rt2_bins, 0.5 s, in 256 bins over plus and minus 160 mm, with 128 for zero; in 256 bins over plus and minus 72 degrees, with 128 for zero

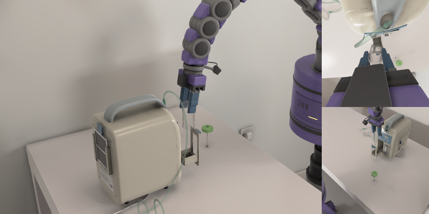R 623 -121 1034, 17 0 -99, -2 -100 0, 38. Base. Camera 1419 1035 1708, -46 -77 -43, -85 53 -3

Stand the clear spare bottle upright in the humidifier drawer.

0 131 122 127 128 128 128 255 128 128 128
